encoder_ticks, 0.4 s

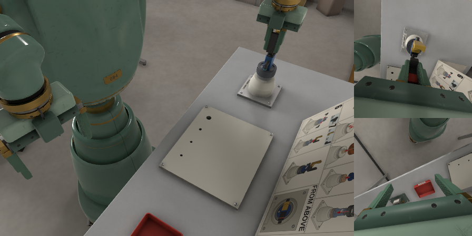R joints 111 64 -102 135 128 -104 103, 348 -250 225, 0 0 -100, 0 100 0, 110. L joints 105 73 -104 113 121 -101 -6, 420 373 186, 0 1 -100, 97 23 1, 20. Torso joints 338. Base. Camera 703 -303 635, -47 48 -74, 71 70 0
3308,2778,892,3583,3501,859,3217,110,3248,2880,862,3337,3419,903,1980,20,338,0,0,2048

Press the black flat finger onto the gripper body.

3308,2778,892,3583,3501,859,3217,110,3239,2892,862,3334,3409,912,1968,0,338,0,0,2048
